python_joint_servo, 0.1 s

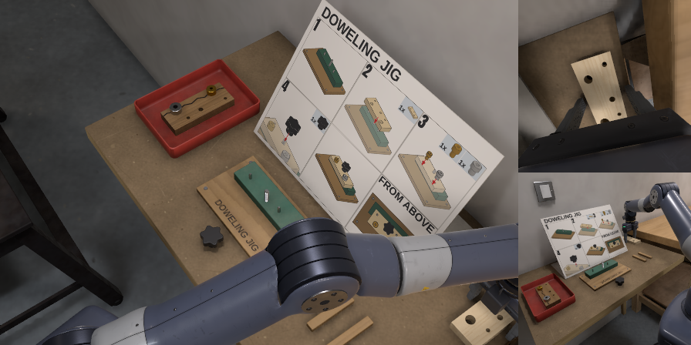R joints 30 64 36 0 80 -22, 615 -319 15, 1 1 -100, -14 -99 -1, 76. Torso joints 403. Base. Camera 29 -389 1055, 39 42 -82, 73 -68 0
arm.servo_j([0.524, 1.112, 0.633, 0.008, 1.394, -0.390])
arm.gripper.move(0.076)
torso.move(0.403)
base.move(0.000, 0.000, 0.000)

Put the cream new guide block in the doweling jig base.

arm.servo_j([0.524, 1.113, 0.631, 0.008, 1.396, -0.389])
arm.gripper.move(0.036)
